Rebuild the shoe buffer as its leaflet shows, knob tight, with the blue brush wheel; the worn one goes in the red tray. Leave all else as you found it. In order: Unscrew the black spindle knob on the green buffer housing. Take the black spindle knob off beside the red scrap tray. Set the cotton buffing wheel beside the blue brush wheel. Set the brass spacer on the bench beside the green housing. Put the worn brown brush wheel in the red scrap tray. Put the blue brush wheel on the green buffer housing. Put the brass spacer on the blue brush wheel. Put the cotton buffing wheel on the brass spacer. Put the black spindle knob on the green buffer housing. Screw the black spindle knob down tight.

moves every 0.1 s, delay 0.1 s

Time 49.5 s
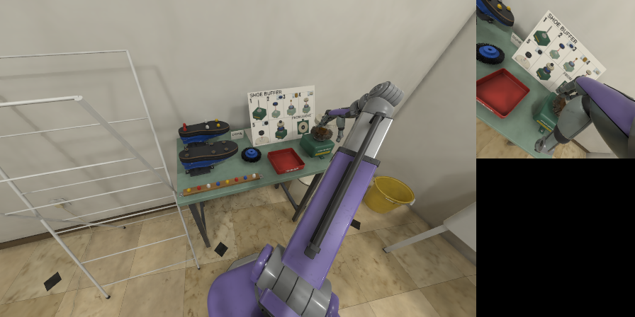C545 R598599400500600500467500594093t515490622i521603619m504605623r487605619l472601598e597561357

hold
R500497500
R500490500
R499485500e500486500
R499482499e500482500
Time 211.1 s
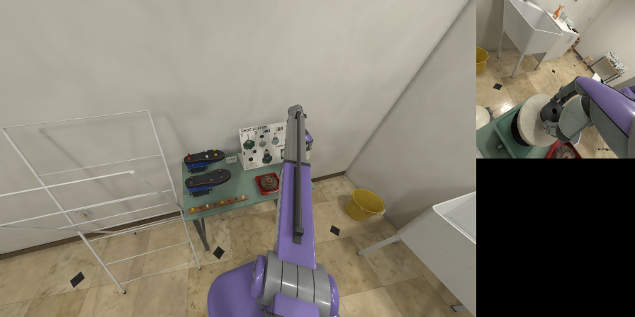C545 R601660438501600501558501419035t514521622i524571623m506570622r492529564l483531557e576611433

Rt502506499i500496500m500498500r500500499
Rt500501500i500500501m501500500r500501500
Rt500499500i500501500m500501500r499500500
R501499500500499501500i500501500r500500499
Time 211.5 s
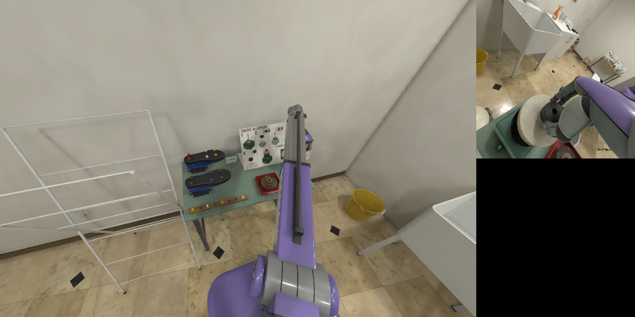C545 R601660438501600501558500419037t514520622i524572624m506571623r492529565l483531557e576611433

R500499500499497501500i500501499m500501499r500500499
R500498499499494500500t501499500i500502500
R499498499499482500500t501495500i500505499m500505500r500500501
R500498499500462500500t501494500i500507499m500508500r499501504l500500506
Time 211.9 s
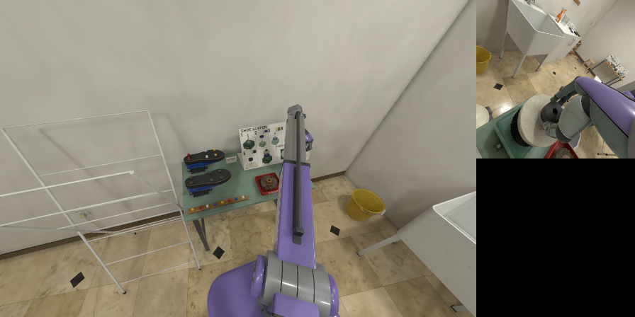C545 R601660438500600500563500422040t514519622i524574624m506573622r492529565l483531557e575611433

R499499499500446500500t501496500r499501506l500500509
R499499499500439500500t500499500i500503500m500503500r499501506l500500510
R500499499501437500500l500501505
R500499499501437500500t500501500r500501503l500502504
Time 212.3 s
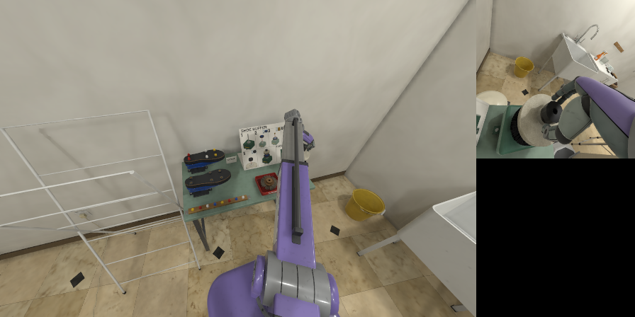C545 R601660438499600499596501471051t515514622i524580623m506581622r491530572l482531564e569611418

R500499499501438500500r500501503l500501502
R499498499501438500500l500501502
R500498499502438500500r500500502l500500502
R500498499502438500500
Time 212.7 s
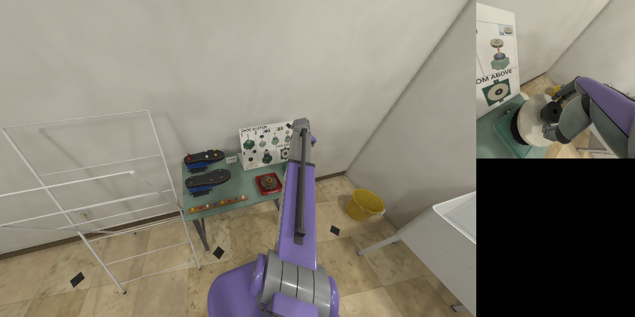C545 R601660438499600498580502560050t515515622i524580623m506580623r491532576l482532568e573611397

R500498499502438500500r500500501
R501498499502438501500r500500501l500500502
R501498499502438501500
R500499500501438502500
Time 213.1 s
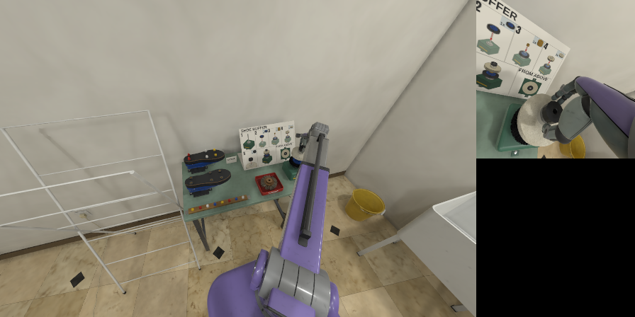C545 R601660438501600499510501600050t515515622i524580623m506580623r491532578l482532569e588611388

R500499500501437502500
R500499500500436502500
R500498499500449501500
R500498500500472501500
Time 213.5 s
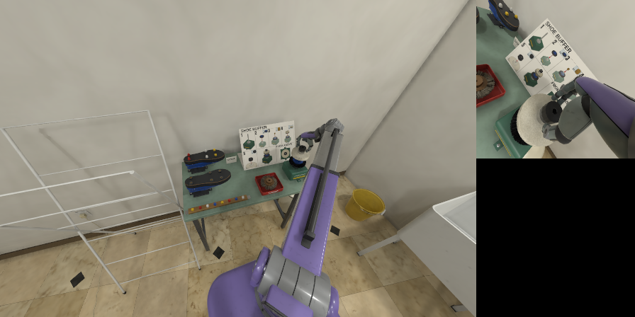C545 R601660438501600500433501574050t515515622i524580623m506580623r491532578l481532570e607611396

hold
hold
R500499499500500501500
hold
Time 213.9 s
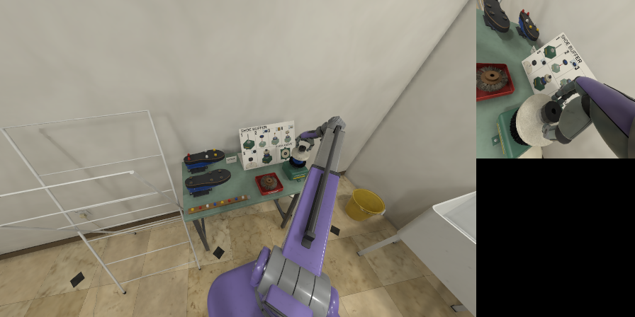C545 R601660438501600500423500564050t515515622i524580623m506580623r491532578l481532570e612611402

hold
Rt500501500m500499500
R499500499t500504500i500496500m500495500
R499500499500501500500t500508500i500493500m500492500
Rt500508500i500496500m500496500
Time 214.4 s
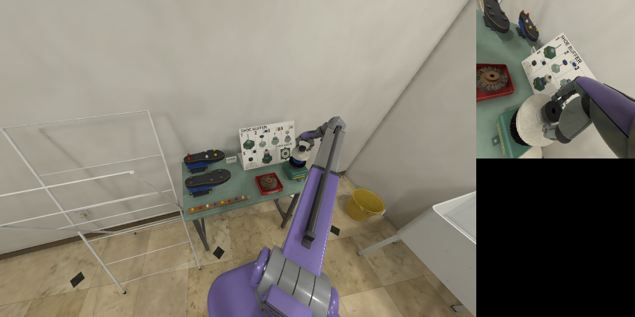C545 R601660438500600500423500564048t515516622i524579623m506579623r491532578l481532570e612611401

R499499499500501500500t500497500i500495500m500496500
R499499500500501500500t500500499m500499500
R499499500500504500500t501513496i499491498m500493498r500499497l501500498
R500499500500510500500t503531490i498482496m500484495r500499496l502499496
